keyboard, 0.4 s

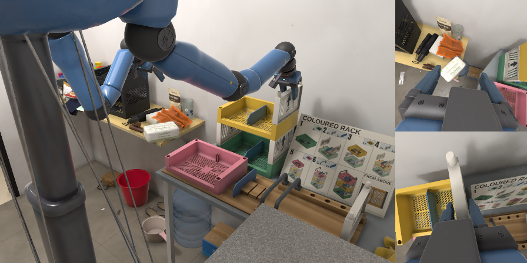R 387 463 1272, 29 89 37, 77 1 -63, 37. L -214 452 1502, 35 77 54, 84 0 -54, 94. Base. Camera 1624, 0 45 89, 100 0 0

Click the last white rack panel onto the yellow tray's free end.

R> d2 r55 s9
